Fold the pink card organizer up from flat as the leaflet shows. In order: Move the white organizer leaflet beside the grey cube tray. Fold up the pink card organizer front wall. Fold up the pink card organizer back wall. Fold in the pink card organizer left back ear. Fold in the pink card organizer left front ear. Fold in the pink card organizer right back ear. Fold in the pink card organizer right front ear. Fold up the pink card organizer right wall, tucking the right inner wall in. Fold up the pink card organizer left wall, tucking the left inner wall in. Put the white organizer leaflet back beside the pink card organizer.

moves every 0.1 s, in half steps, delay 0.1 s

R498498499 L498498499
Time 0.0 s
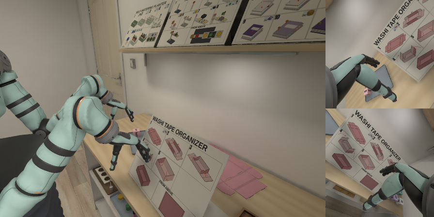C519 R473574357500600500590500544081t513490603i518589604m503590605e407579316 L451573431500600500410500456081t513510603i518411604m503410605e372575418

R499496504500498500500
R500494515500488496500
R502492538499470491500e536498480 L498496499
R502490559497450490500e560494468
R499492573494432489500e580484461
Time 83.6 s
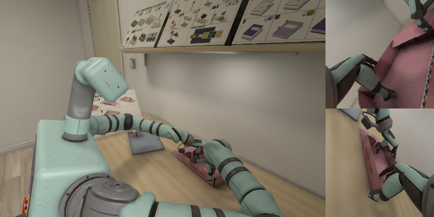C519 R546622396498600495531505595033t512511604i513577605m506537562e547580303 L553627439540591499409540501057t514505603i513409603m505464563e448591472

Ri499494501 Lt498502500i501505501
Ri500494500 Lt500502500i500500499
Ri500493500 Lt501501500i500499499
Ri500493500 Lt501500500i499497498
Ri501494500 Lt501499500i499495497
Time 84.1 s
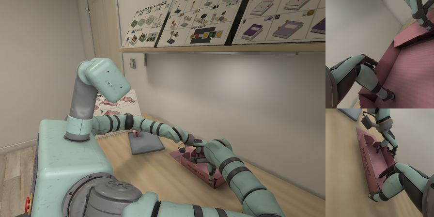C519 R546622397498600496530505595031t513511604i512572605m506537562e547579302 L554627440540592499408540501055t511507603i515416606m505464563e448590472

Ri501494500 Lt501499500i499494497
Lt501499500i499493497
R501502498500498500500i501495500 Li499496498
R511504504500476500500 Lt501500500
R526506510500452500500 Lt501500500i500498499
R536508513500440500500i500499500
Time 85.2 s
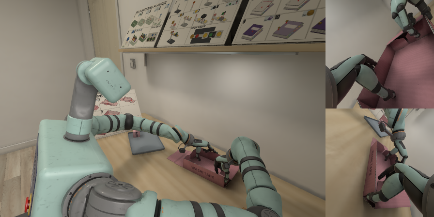C519 R559624402501600498461502592033t515505604i513565605m506537562e546585314 L554627440540592499408540500056t514506603i511412604m505464563e447590472

Rt496509500 Lt499503500
R497498501t496510500i500501500 Li503500500
Rt496510500 Lt500502500i504501501
Rt496511500 Lt501501500i504502501
Rm501500500 Lt501500500
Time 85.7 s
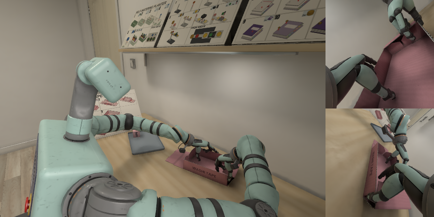C519 R561624403500600499453501588032t513507605i513567605m505536562e546586317 L554627440540592499408540500058t513506603i512409603m505464563e448590472

Rt496512499 L497502496i503503502
Lt501500500i503503502
Rt497513499 Lt501499500i503504502
Rt497513499 Lt501500500i503505503
Rm499500500
Rt497513499 Lt501500500i504506503
Rt497514499
hold
Rt497514498 Li504506503
Rt497514498
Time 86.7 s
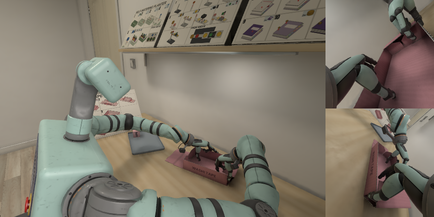C519 R561625403500600499453501588030t513510605i513567605m505537562e546586317 L554627440541591499409541500057t514506603i512409603m505464563e447591472

Lt499502501i504507503
Lt499503500
Rm501500501 Lt499503500
Lt500503499i505506502
R494498503t499504500i500495500 L497504494501506503500t500502499
R487498502500506500500t500501500 L498504492501510503500t500502499
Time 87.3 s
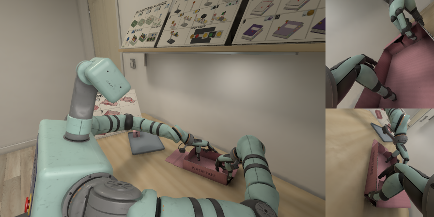C519 R561625403500600499453501588028t513511605i513567605m505536563e546586317 L554627440541591499409541500060t513510603i512411604m505464563e447591472

R480498498500514500500t500501500i500495500m500500499 L500504491502516501500
R475498496500520500500t501511499i501493499 L500504491502524501500
R469498494500524500500t501527495i502481495m500500497 L500504491502528501500i505504502
R466498495500528500500t503541488i504470488 L501504489500532500500
R464498499502530501500t503543485i504472486m500500497 L500506487499534502500i505503501
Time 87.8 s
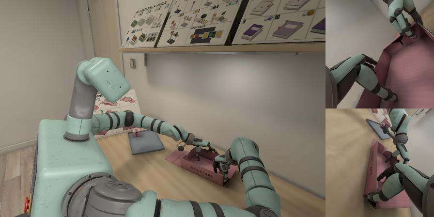C519 R556625402501600499465501594023t514510604i514555604m506537561e546585312 L554627439540592493409540513061t514512602i513413604m505464563e448585473

R465496501502526501500t498501501i498517505m499500502 L499504490502528501500t500498500e529434489
R469494503502524501500t496493502i496530510 L499504493503524499500
R472496505500522500500t495492502i496531508 L500502491501524498500t501497500i507504501e508520493
R475496504500520500500t495496500i498510501m500500503 L499502490501522498500t499496501i505504502
R480496503502516501500i500499500 L496502491500518500500i503505502
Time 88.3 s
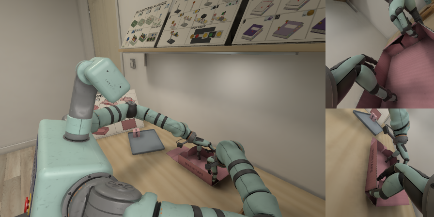C519 R548625401501600499489501599022t513515605i513563606m505536562e546584306 L555627438537592484415540534060t514511602i515413604m505464563e452574472

R486496501501510503500 L495502493500514500500t496496501i502507502
R488488498499504502500t499503500i500497500 Lt500499501i502508502
R487474495t500505500m500501500 Lt501502501i502508502
R492458489509494500500 Lt501503500i501507502
R504446484520484502500t501505499 Li501507502
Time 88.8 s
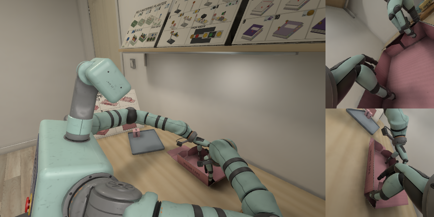C519 R544623401500600499497501600024t511513605i513562606m505536564e547582305 L555627437536591480419541541056t512508603i515415605m505464562e451581472

R537454474537468507500t501504499m500500499 Li501508502m501499501
R579472463557454513500t501501500 Li500508502
R598496467563450518500
R588520484559454521500e480600553 Li500508501
R556536501545470518500e481586572 Lm500499502
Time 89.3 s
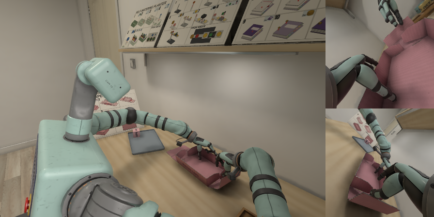C519 R557613395485592535468462587019t512518604i513562606m505537563e543591296 L555627437536591480419541542058t513510603i514417606m506463562e451582472

R521542507528488511500t501499500e479566555 Li500506501
R502530505513498505500e484540530
Re494516515
Li501506501m499500502
R500500500500500500500 Lm499500502
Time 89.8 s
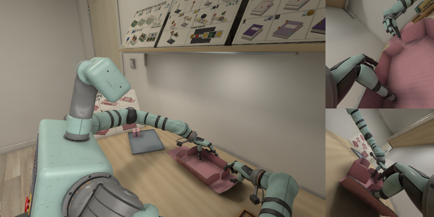C519 R565620396471579554462439570019t513517605i513562606m505537562e539606306 L555627437536591480419541542057t513510603i513418605m506463562e451581472

R500498500
Li501506501
hold
Li501507501
hold
Lm499500503
hold
hold
Lm500500502
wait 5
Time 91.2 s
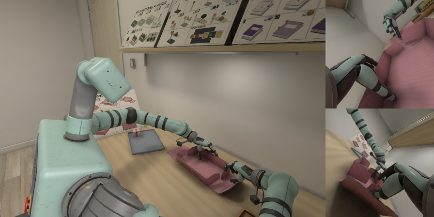C519 R565620396471579554462439570019t513517605i513562606m505537562e539606306 L555627437536591480419541542056t513510603i513419606m505464563e451581472

Li501506502m501500502
hold
Lm501499502
R497498501
hold
Li502507501
hold
Li502506501
Lm499499501
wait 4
Lm500500502
hold
hold
hold
Li501506501
hold
hold
hold
Li501506501
hold
R499494502496498498500t500497500i500503500 L497502501502498501500i502507501
R500482504488492493500t500494500i500506500 L499494511503486504500
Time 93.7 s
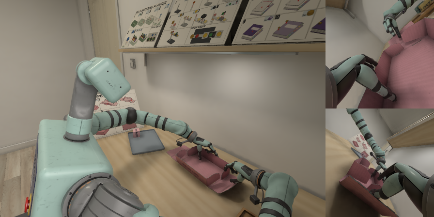C519 R565620396471580553462439570020t513517605i513562606m505537562e539606306 L555627437536591480419541542056t513510603i513419606m505463562e451581472

R502470508481488489500 L500484521503474506500
R502466508478488486500 L498478520504470505500e526384482
R501470503480492487500 L491484504502476505500i499493500m500500499e504470497
R499474497483496489500 L487490507500478504500i498487498e473566520
R498478499487500491500 L487496520502474501500i498488497e474576518
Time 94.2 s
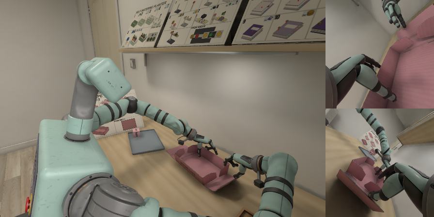C519 R566614397476590536450456575028t513512605i513568606m505537562e543596311 L555624441534593490410536524056t513510603i514420607m505463563e453566472

R497478501487500491500 L490498518502474501500
R496478498486500492500 L492498510501474503500
R497478496488500493500 L493500505501476503500
R500478496487500491500 L490500506502476501500i500497499
R509474484483500489500 L484508509502460501500
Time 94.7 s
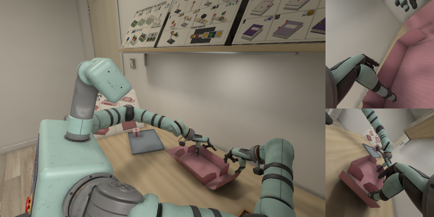C519 R566609397483595525447470579028t513512605i513568606m505537562e545590312 L553624445534594499406534502059t513510603i513414605m505463563e448578474

R517472468482500488500 L479514514500442500500
R530486450487500491500 L477512508501452498500
R539506437 L479510497501474498500
R538534439504500502500 L486508492502490496500
R530558450510500508500 L489506494503498495500
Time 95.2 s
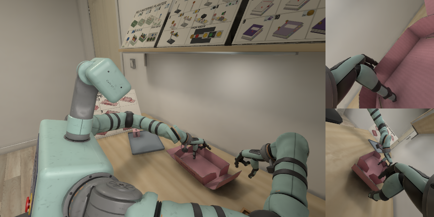C519 R574608385490598515446482582028t513512605i513568606m505537562e547583308 L548627447533594511411535469060t513510603i513412604m505463563e448587473

R516568470513500509500 L493510496503500495500
R504570489513500509500 L495518497502500492500
R501546498511500506500 L496520500
R501516503 L496522503502500496500t503504499
hold
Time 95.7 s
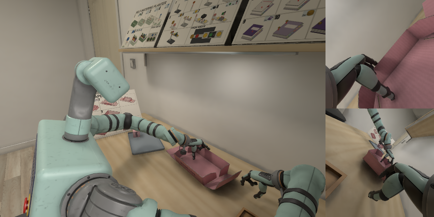C519 R578623379483595525447469579028t513512605i513568606m505537562e544593306 L547627446537592513413539469057t510507604i513412604m505463563e447590473

L501522503t504506498
Lt504507498
Lt504508498
R499496502 Lt505508498
R497494501 Lt505509497
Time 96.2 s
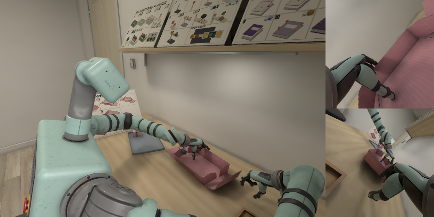C519 R578623379483595526447469579028t513512605i513568606m505537562e544593306 L547627447536592513413538469057t511507604i513412604m505463563e447590473

R497494501
Lt506509497
Lt506510497
Lt506510496
R499496502
Lt506511496
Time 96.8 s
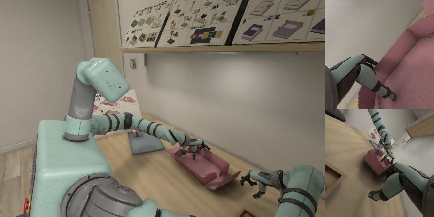C519 R577623379483595526447469579028t513512605i513568606m505537562e544593306 L548627447536592513413538469058t512508604i513412604m505463563e447590473

R490500506496502498500 L497520496501510494500t506512495e495506502
R465510518489508494500 L499518486501540494500
R448520529484510491500e495506477 L499518481502558492500
R451522535485506490500 L496516486500542491500t506512495
R464518537490502492500 L495516493500522491500t506512495
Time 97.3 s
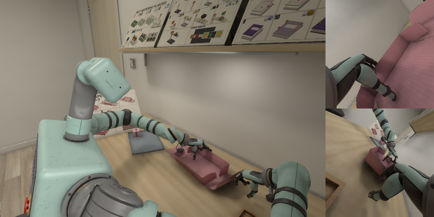C519 R571625382488597519450477584028t513512605i513568606m505537562e543594302 L548627444540592504409540492059t513509604i513411604m505463563e445584476

R476508532502502501500 L496516495500514491500t505513495
R484498525510500508500 L496518495499514493500t505513495
R487492520517500511500 L497520494499518497500t505513495
R487488520521500512500 L497520494498520499500t505513494
R486488522518502510500 L498522495500512500500t505514494i501500500
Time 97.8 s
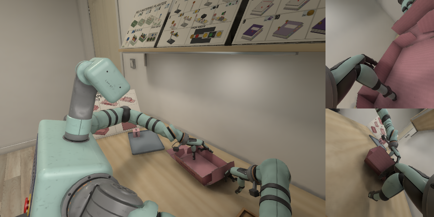C519 R565627390486597522452474583028t513512605i513567606m505537562e542597304 L548627442542591497409542507059t514509604i512411604m505463563e444580477

R480488521509512505500i500501499 L498522499501504503500
R466484516490536497500 Lt504514494
R456480510475556491500
R448478503470570493500
R445476500471578495500
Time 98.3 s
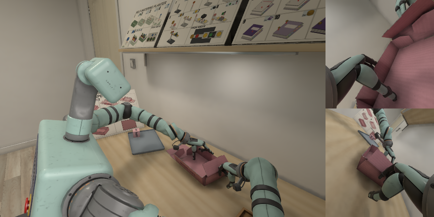C519 R558624395492597524474475593028t513511605i512567605m505537562e542596297 L548627442538592495409538512060t514510604i513412604m505463563e445576477

R447476501477582501500 Lt503514494
R451476503484582505500 Lt503513494
R455478507491584504500i501501501 Li500498499
R459482512499582497500 Lt501509495i500497499
R466486516510576490500 Lt501508496
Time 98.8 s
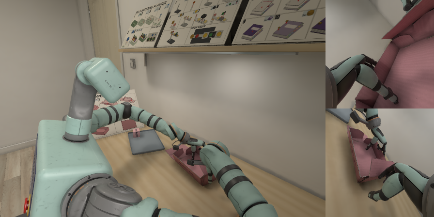C519 R544618394502600505547494588029t513511605i513568605m505537562e545583298 L548627442538592495408538512064t514515602i513413604m505463563e445575477

R473492520519566478500 Lt501507497
R479502518526548464500 Lt501506497i500499500
R482508515531530455500 Lt501506497i500501500
R491510513525514463500i500499500 Lt501505497
R498510512514504474500 Lt500505497
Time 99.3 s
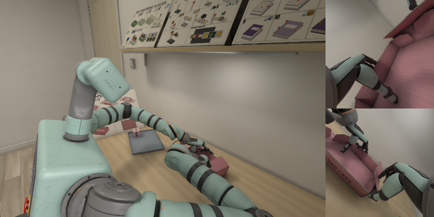C519 R539617398531593520579463548029t513511605i513569606m505537562e545589314 L548628442538593495408538512064t515514602i513410604m505463563e445575477

R507508513505502487500
R512506516 Lt499505497
R512504516496500503500 Lt499504498
R511504513493500508500i499499499
R508506511491500516500 Lt499503498
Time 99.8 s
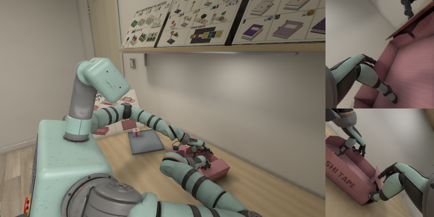C519 R541619402542588524576452544029t513511605i513568606m505537562e544593317 L548628442538592495408538512063t514513601i513411603m505463563e445576477

R504508509489500519500 Lt499503498
R501506507493500512500 Lt499502498
Rt501503500i500501500e503492504
L499512502i500501500
Rt502504500
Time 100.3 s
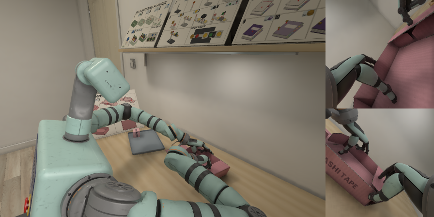C519 R541620403532593519580463547031t512509604i512567605m505537562e545591319 L548628441539592495409539512063t514512600i513410603m505463563e445577477

Rt502505500i501501501 Li500502500
Lm500500499
Ri501500501 Li500503501
Ri500498500 Li500505502
Rt502508499i501492499m500500499 Lt498502499i500506502
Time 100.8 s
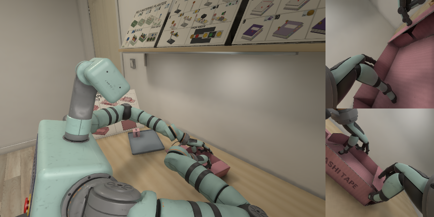C519 R541620403532593519580463547031t512509604i513568606m505537562e545591319 L548628442539592495409539512062t514512600i513412603m505463562e445577477

Rm500500497 Li500507502
Li500508502
Rt501507500m500500497 Li501509502
Ri500499500 Li501509502m501500501
Rm500500497 Li501509502
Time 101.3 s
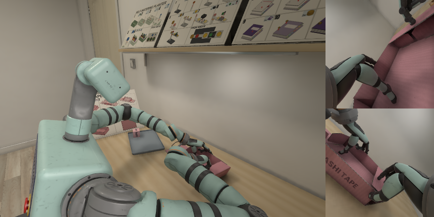C519 R541620403532593519580463547026t512511604i514562605m505537559e545591319 L548628441539592495409540512061t514513600i512416605m505464562e445578477

Rt501505500 Li501509502
Rt501504500i499501500 Li501509502m500500501
Rt501503500i499503500 Lt498502500i501509502
Rt501502500m500500501
Ri500503501
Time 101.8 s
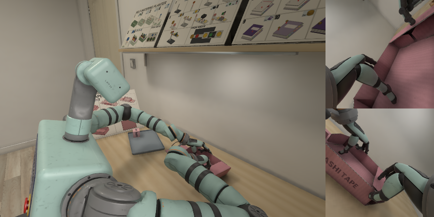C519 R541620403532593519580463547027t511510604i513564605m505537557e545591319 L548628441540592495409540512060t513513600i513418605m506464562e445578477

Rt501502500m500500502 Lm499499501
Rt501501500m500500502
Ri500501500m500500502
R502500501499500502500
R504504502494500506500m500500501
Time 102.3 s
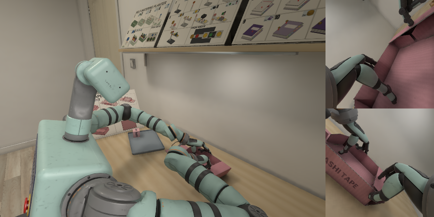C519 R541620403532593519580463547029t511510604i513566606m505537559e545591319 L548628441540592495409540512059t513513601i513419606m505464562e445578477

R504508505492500511500m500500501
R502506505493500512500t501501500
R499506506494500511500m500500501
R499506511494500511500 Lm501499500
R499508511494500511500t501503500i501498500
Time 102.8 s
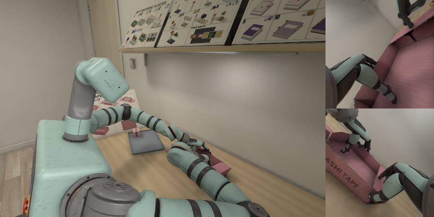C519 R541621404524596514583472548030t512509604i511567605m505537561e545589319 L548628441540592495409540512059t513513601i513419606m505463563e445578477

Rt501504500i502497500
Rt501507500i502494500m500500498
R500510504t501507500i502493500m500500497 Lm500500501
Lt500502499
Ri502494500m500500497
Rt501505499
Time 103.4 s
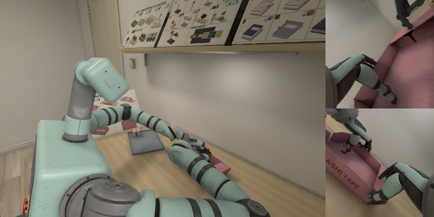C519 R541621404522597513584475548029t512510605i511568605m505537558e545589321 L548628441540592495409540512059t512513601i513419606m506463562e445578477

Ri502495500 Li502507501
hold
Rt501504500i502496500m500500501
Rt501503500i502497500 Lt500502499m499500501
Rm500500502
Rm500500502
Rt501504500i502496501 Lt500502499m500500501
hold
Rt501505500 Li500506501
Rm500500499 Lt500502499
R500510504t501504500
Rt501503500i502497500
Rm500500501 Lt501502499m501500501
hold
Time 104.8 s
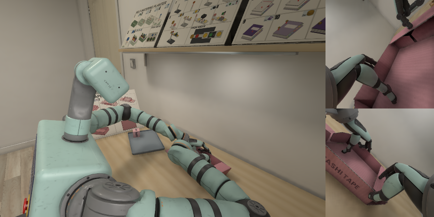C519 R541621405522597513584475548030t512510604i511568605m505537558e545589321 L548628441540592495409540512059t513513600i513420606m505464563e445578477

Rt501504500i502496500
Rt501506500i502494500m500500499 Lm500499500
Rm500500498
hold
R498504499495500504500
R497496489493500508500t501503500i502498501m500500502
R500490479491494516500t500498500i501501501m500500504 Lm500500501
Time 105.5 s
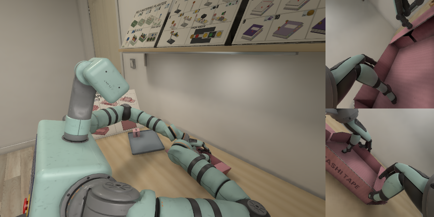C519 R541621404521597512584476549029t512511605i511568605m505537557e545589321 L548628441540591495409540512059t513513600i513420606m505463562e445578477

R504484472483488527500t500496500i500502500m500500505 Lt502502499
R511484472477472530500i500503500
R522486476477448529500 Lt501501500
R532490483482430520500
R537494491491420509500
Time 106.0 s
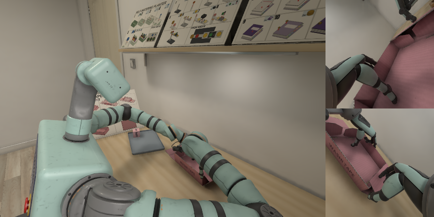C519 R543618397499600498573502569033t513509605i513571605m505537562e547582311 L548628442540591495409540512059t514514600i513420606m505463563e445578477

R539498496499418502500
R540500501505418498500
R540504506517418498500
R539508508528418499500
R536512506537422504500e482564515 Lm500501500
